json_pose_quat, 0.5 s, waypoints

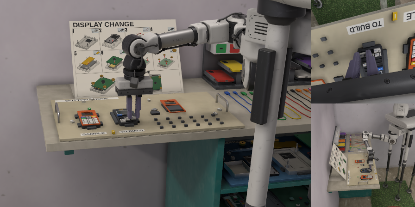R 650 97 45, 0 0 -100, 46 89 0, 14. Base. Camera -525 1120 633, 68 -65 -33, -68 -73 3
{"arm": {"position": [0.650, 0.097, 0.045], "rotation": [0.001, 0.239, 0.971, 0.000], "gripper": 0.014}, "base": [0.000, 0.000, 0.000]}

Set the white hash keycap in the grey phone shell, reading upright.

{"arm": {"position": [0.650, 0.096, 0.039], "rotation": [0.000, 0.240, 0.971, 0.000], "gripper": 0.009}}
